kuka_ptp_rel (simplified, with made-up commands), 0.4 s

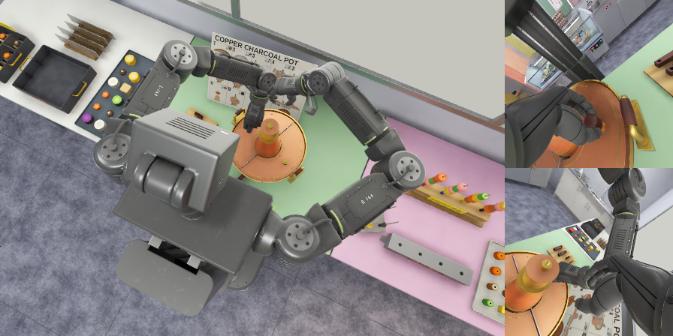R joints 78 37 -79 103 101 -61 -36, 468 -26 377, 3 3 -100, -9 100 3, 30, tips 13 18 105, 20 61 105, 6 60 105, -9 34 55, -18 33 50. L joints 81 14 -119 71 126 -78 -129, 428 63 190, 0 -1 -100, 99 11 0, 20, tips 13 -22 105, 20 -54 105, 5 -55 106, -8 -34 48, -18 -34 44. Torso joints 902. Base. Camera 24 -140 1228, 24 12 -96, 43 -90 0

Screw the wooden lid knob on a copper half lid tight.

R: PTP_REL {A1 0.02, A2 -0.07, A3 -0.02, A4 -0.05, A5 -0.02, A6 -0.01, A7 0.03}
R: GRIP(30.3)
L: PTP_REL {A1 -0.10, A2 2.00, A3 0.74, A4 1.41, A5 1.40, A6 2.81, A7 4.80}
L: GRIP(25.0)
L: SET_thumb({thumb_x 1.3, thumb_y 7.6, thumb_z 1.2})
L: SET_index({index_x 0.8, index_y -4.5, index_z 1.0})
L: SET_middle({middle_x 0.3, middle_y -4.6, middle_z 1.2})
L: SET_ring({ring_x 0.0, ring_y -0.2, ring_z 1.6})
L: SET_little({little_x -0.1, little_y 0.8, little_z 1.7})
